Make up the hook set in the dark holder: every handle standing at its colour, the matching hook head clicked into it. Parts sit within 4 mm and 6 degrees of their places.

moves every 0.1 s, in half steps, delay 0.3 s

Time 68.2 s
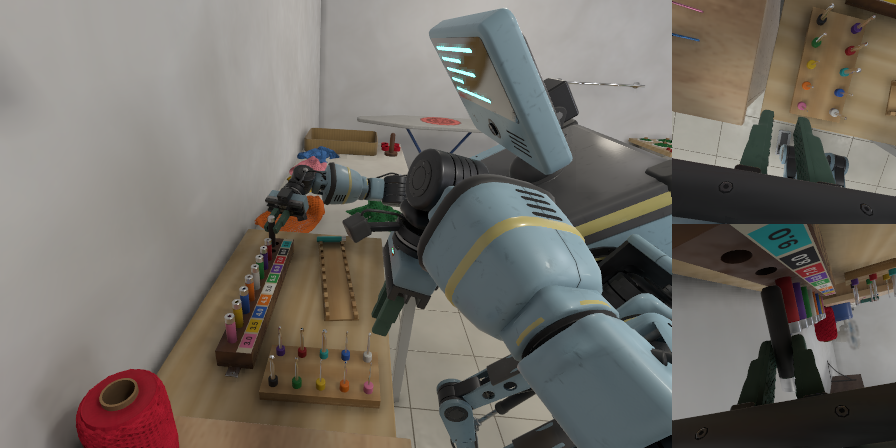C527 R461609469469534411594500467017e553602527 L519584353474596502507500600021e554549280

R499520497
R499518497
R500520500
R500524500
R500528500
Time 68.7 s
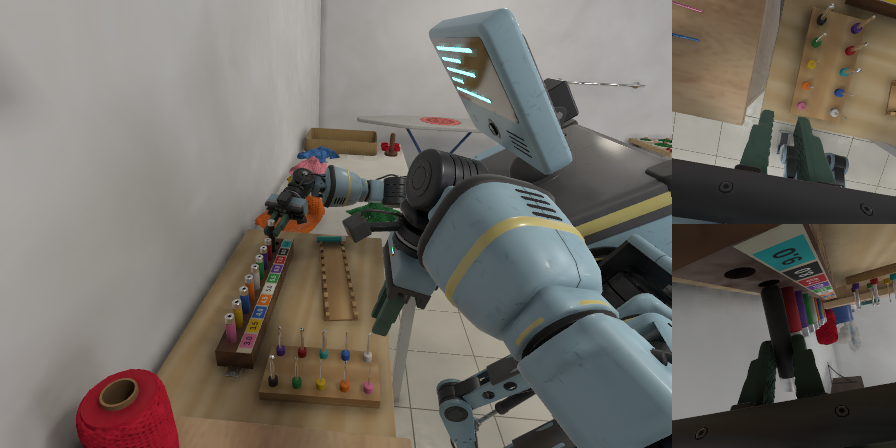C527 R460612469469534411594500467017e553603527 L519584353474596502507500600021e554549280

R500528500
R500522500
R500516500
R500508500
hold
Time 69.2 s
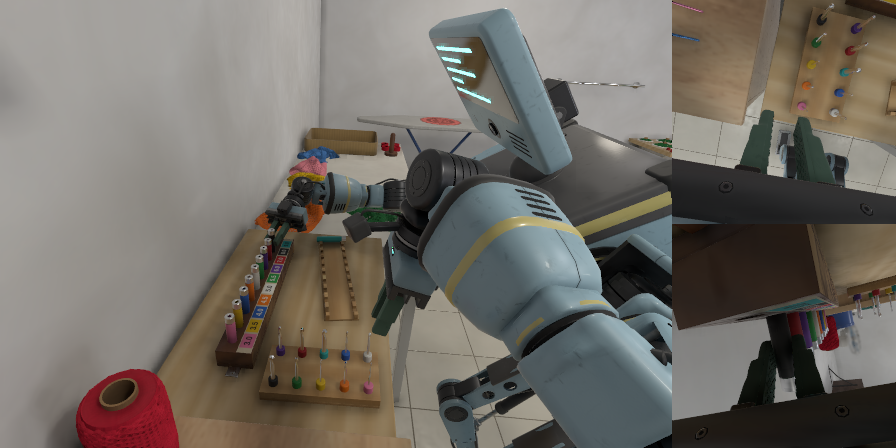C527 R460619469469534411594500467017e553606526 L519584353474596502507500600021e554549280

R500504500
hold
R500504500503500499510
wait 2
R506496516
R517488540
